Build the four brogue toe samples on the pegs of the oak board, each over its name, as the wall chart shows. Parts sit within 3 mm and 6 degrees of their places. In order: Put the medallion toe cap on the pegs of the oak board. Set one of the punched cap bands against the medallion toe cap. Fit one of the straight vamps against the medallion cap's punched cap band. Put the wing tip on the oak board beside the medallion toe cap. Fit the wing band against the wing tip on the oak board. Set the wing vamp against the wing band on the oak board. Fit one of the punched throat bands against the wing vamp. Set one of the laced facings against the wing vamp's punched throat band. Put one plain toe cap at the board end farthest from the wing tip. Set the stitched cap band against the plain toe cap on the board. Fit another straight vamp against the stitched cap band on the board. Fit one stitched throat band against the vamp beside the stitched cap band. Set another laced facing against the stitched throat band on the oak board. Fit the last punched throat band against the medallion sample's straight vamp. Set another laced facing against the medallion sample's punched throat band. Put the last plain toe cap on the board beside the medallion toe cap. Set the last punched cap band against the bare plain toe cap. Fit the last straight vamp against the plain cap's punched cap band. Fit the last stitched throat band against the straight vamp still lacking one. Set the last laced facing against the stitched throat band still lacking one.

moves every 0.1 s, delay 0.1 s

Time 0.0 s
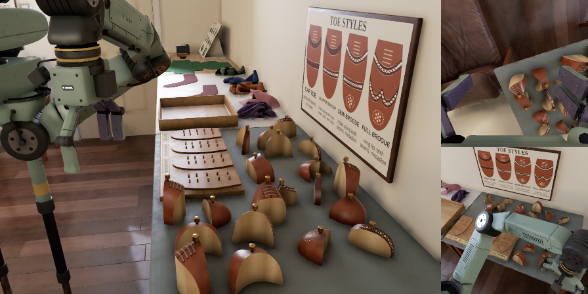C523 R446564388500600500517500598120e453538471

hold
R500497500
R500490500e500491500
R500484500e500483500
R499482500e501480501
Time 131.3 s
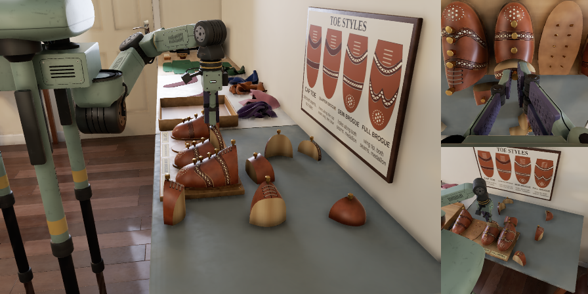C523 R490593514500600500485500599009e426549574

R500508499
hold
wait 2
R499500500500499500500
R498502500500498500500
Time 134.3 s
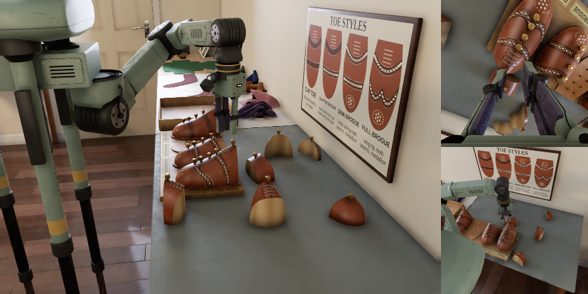C523 R503588485500600501429499571026e453540562

R528501444499465499500e556507461
R527501445499465499500e549506458
R527501444499465499500e544502454
R526503448500467499500e537503455
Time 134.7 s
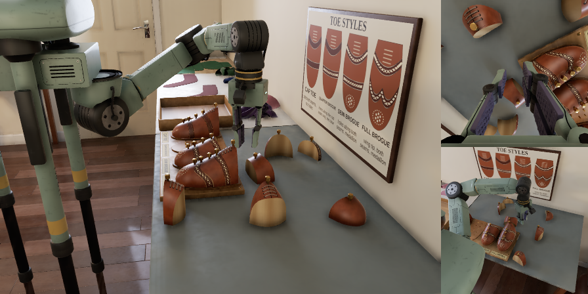C523 R513588464499600500406499533026e477541545

R524505452500470499500e530500456
R518510464499477499500
R512513477499485499500
R506511490499493499500
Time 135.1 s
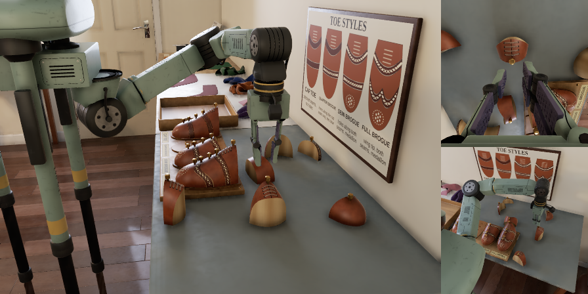C523 R523591443499600501401500489026e490541527

hold
hold
R500500501500500500500
hold
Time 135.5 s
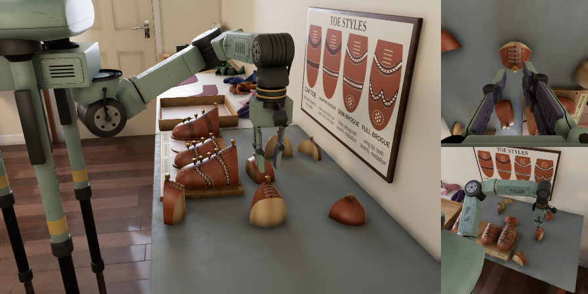C523 R524593442500600500401500485026e491542525

R500506500
R500512500
R500516500
R500516501
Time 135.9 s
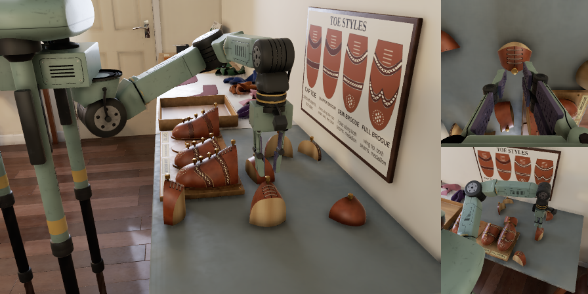C523 R524596442500600500401500485026e491543525

R500513501
R500509500
hold
R500501500
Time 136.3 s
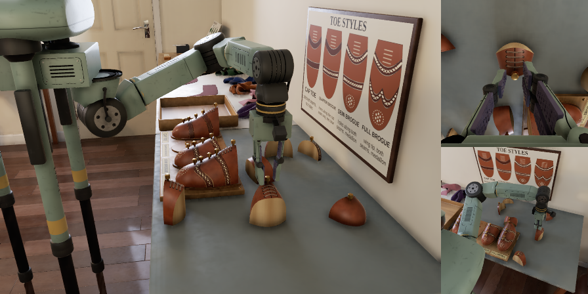C523 R524601442500600500401500485026e492545526

hold
R500500500
R500500500500500500474
hold
hold
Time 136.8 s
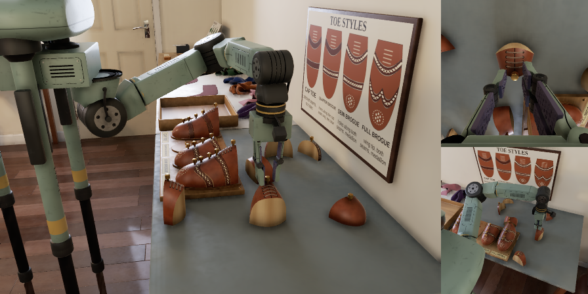C523 R524601442500600500401500485022e492545526

hold
hold
hold
hold
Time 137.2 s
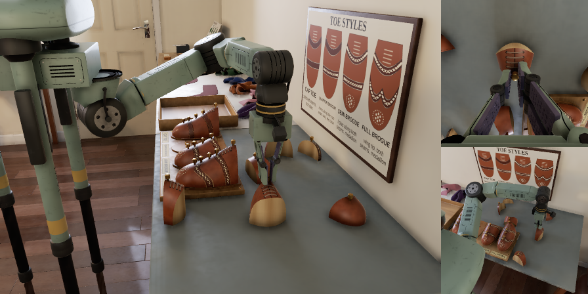C523 R524601442500600500401500485010e492545526

hold
R500499500
R499490503500502500500
R497477509500505500500
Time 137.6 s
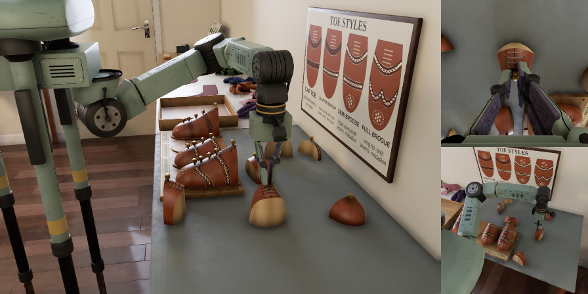C523 R524601442500600500401500486009e492545526

R493465521500512500500
R490459532500520500500
R488456540500524500500
R487456543500526500500
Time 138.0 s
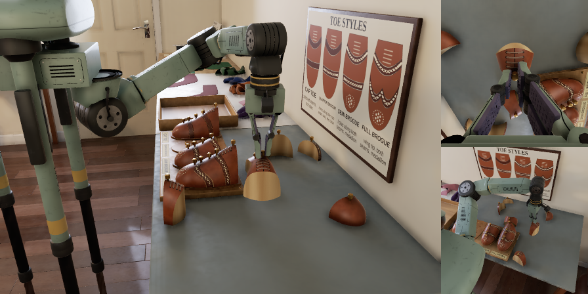C523 R521586452500600500400500507009e487542532

R486456544500527501500
R486458545501528501500
R486467548501529500500e475501527
R484477554501533500500e465498532
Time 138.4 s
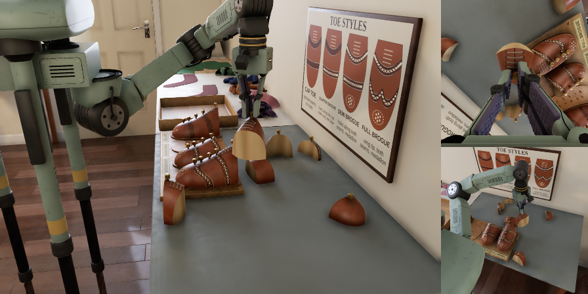C523 R515569471501600500411501545009e478541544

R483489557501535501500e458499535
R482496559501536501500e450498536
R482504560500536501500e447502534
R482510559500536501500e444504531
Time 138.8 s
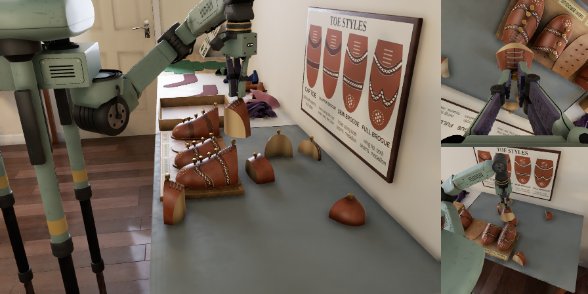C523 R508565494501600500443500582009e461541558

R485519550500531501500e451507524
R488529541501526500500e456509519
R492540525501516500500e472514514
R496547511500507500500e486520511
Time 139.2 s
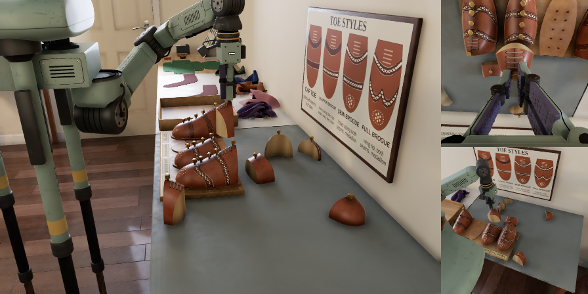C523 R502574514501600500481500598009e440544569

R499542503500502501500e492513507
R500530500e491498501
R500515500e492492499
hold
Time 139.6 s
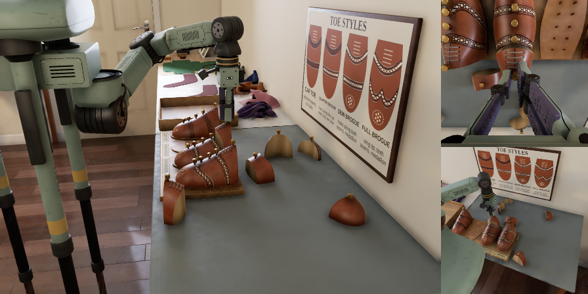C523 R501590516500600500485500599009e434548572

hold
hold
R499500499
R498502498500501500500
R497504498500502500500
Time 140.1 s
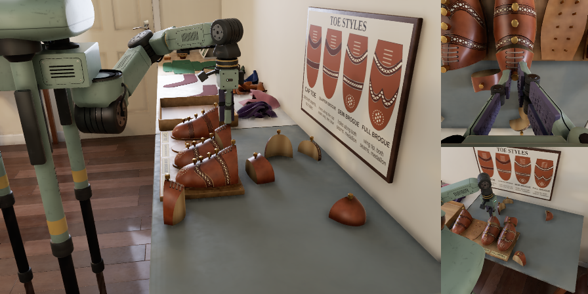C523 R501591515500600500485500599009e433548572

R498504499
R499505500
R500505500
R500506500
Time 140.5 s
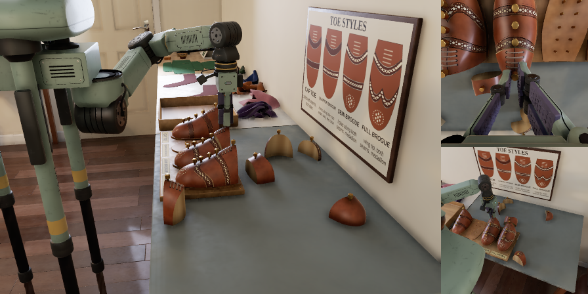C523 R500593515500600500487500599009e433549572

R500506500
R500505500
R500503500
hold
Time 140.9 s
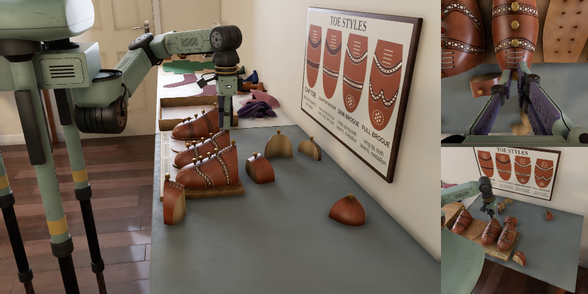C523 R501595515500600500487500599009e433550573

hold
R500500500500500500517
hold
hold
hold
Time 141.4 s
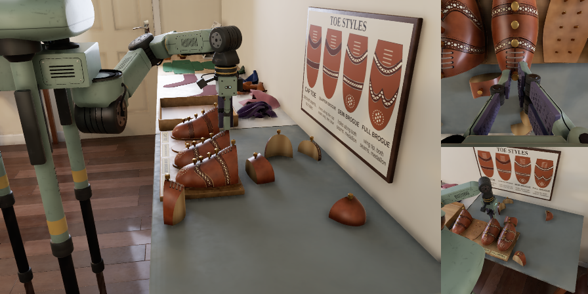C523 R500596515500600500487500599013e433550573

hold
hold
R500498500
R502488499500499500500
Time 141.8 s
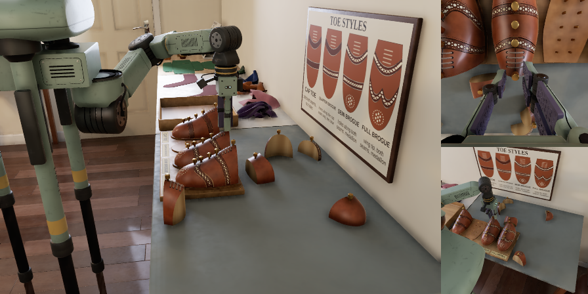C523 R500596515500600500487500599027e433550573

R505477496500497500500
R514477486500490500500
R526484474500481500500
R537495464500473500500e544481477
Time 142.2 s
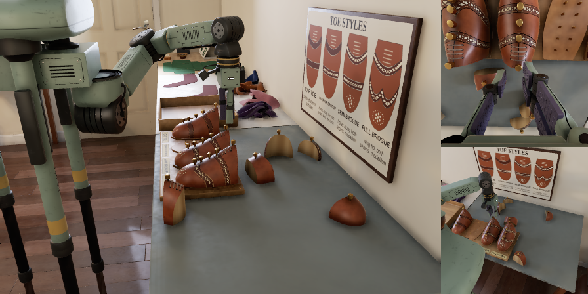C523 R503588512500600500480500598027e436545570

R543502458500468499500e554490474
R544507456500467499500e558503473
R545509455500466499500e557504468
R545511456500467499500e554510466
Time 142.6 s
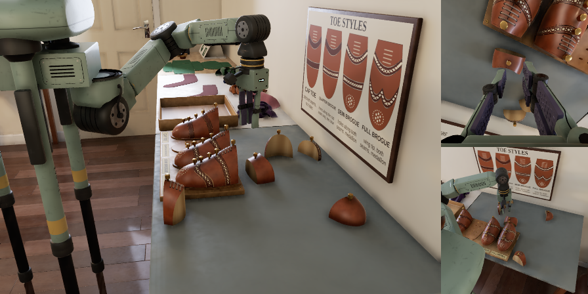C523 R520588496500600500441500580027e458541560

R545510456500467499500e549507462
R545510455500466499500
R545510455500466499500
R545509456500467498500
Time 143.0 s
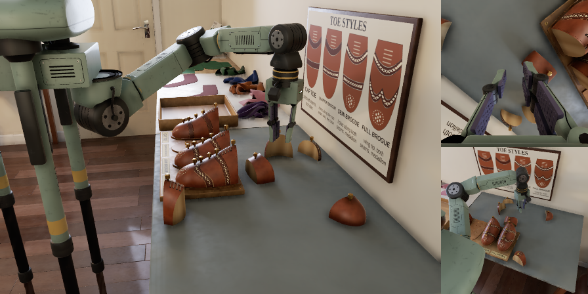C523 R539592477499600501410499543027e479542543

R546510455500466498500
R546510455500466499500
R545511456499467499500
R542514459500469498500
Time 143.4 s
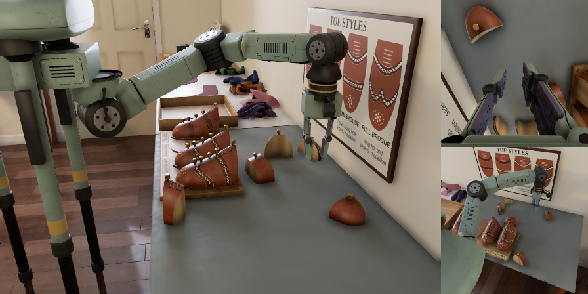C523 R558596459499600501400499496027e494543520

R536517465500473498500
R525521476500481499500
R514522488500490499500
R505516497
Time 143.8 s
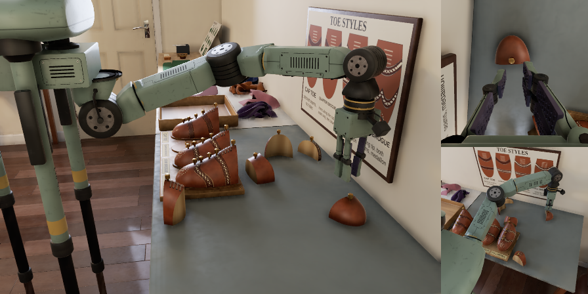C523 R573602444499600500409499459027e502550498

hold
R500501500500500499500
hold
hold
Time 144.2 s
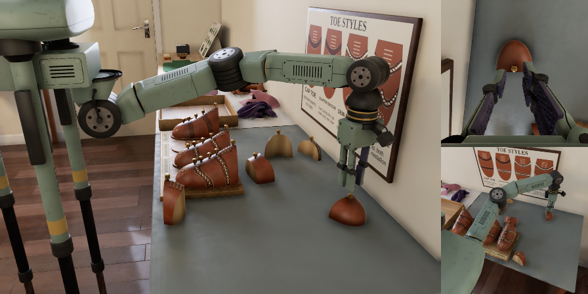C523 R574606443500600500410500456027e503552498

R501507501
R501514501
R500518501
R500515500
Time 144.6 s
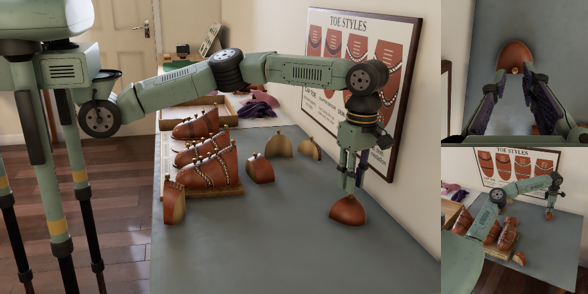C523 R574609443500600500410500456027e503553498

R500511500
R500508500
hold
R500501500
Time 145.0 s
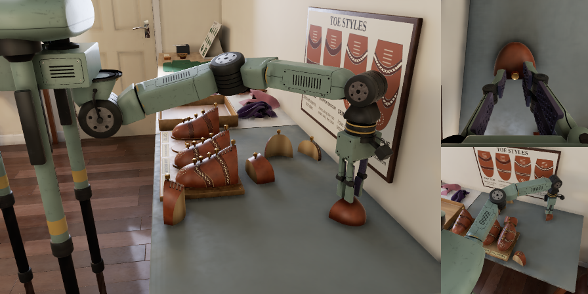C523 R574614443500600500410500456027e503555499

hold
hold
R500500500500500500474
hold
hold
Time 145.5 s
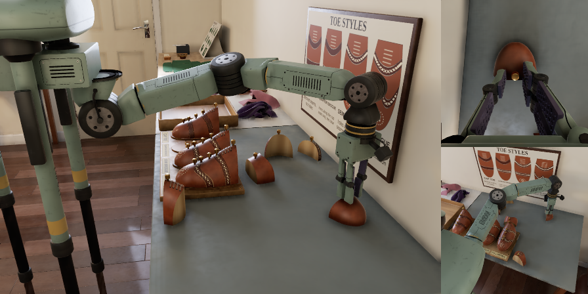C523 R574614443500600500410500456025e503555499

hold
hold
hold
hold
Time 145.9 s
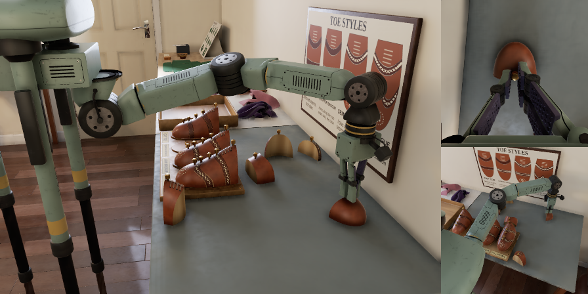C523 R574614443500600500410500456010e503555499

hold
hold
hold
R498494501500501500500
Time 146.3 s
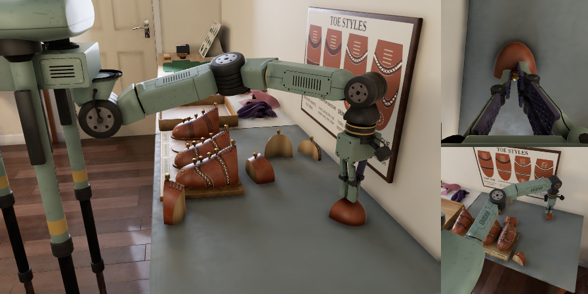C523 R574614443500600500410500456009e503555499

R494482505500503500500
R485472514500507500500
R473470525500513500500
R463472534500518501500
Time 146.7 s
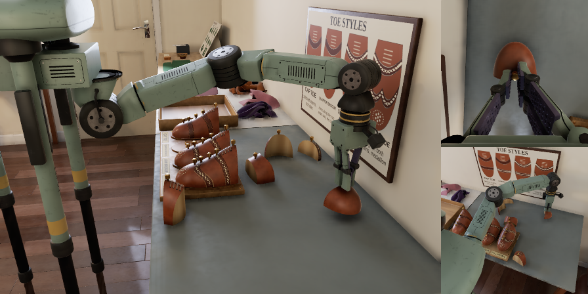C523 R571608446501600500408501461009e502551503

R458473539500521501500e477485554
R457474539500522501500e476494553
R458476539500522501500e474496549
R457476540500522502500
